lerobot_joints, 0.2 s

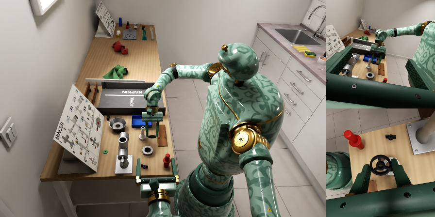R joints 66 45 -77 115 -114 70 -51, 400 -65 934, -4 58 -81, 100 7 -1, 43. L joints 41 85 -43 105 -26 81 -121, 396 281 1164, 6 -100 0, -100 -6 0, 110. Torso joints 346. Base. Camera 439 743 1811, -8 -76 -65, -100 3 8
{"right_j1.pos": 66.2, "right_j2.pos": 44.8, "right_j3.pos": -76.9, "right_j4.pos": 114.6, "right_j5.pos": -114.0, "right_j6.pos": 69.6, "right_j7.pos": -50.5, "right_grip.pos": 39, "left_j1.pos": 41.4, "left_j2.pos": 85.4, "left_j3.pos": -43.1, "left_j4.pos": 105.2, "left_j5.pos": -26.3, "left_j6.pos": 80.9, "left_j7.pos": -120.7, "left_grip.pos": 100, "t1.pos": 346.4, "forward.pos": 0.0, "left.pos": 0.0, "turn_left.pos": 0.0}

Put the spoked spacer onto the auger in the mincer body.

{"right_j1.pos": 60.8, "right_j2.pos": 45.8, "right_j3.pos": -68.6, "right_j4.pos": 101.1, "right_j5.pos": -93.2, "right_j6.pos": 64.7, "right_j7.pos": -72.9, "right_grip.pos": 30, "left_j1.pos": 41.4, "left_j2.pos": 85.4, "left_j3.pos": -43.1, "left_j4.pos": 105.1, "left_j5.pos": -26.3, "left_j6.pos": 80.9, "left_j7.pos": -120.6, "left_grip.pos": 100, "t1.pos": 346.4, "forward.pos": 0.2, "left.pos": -0.2, "turn_left.pos": 0.0}
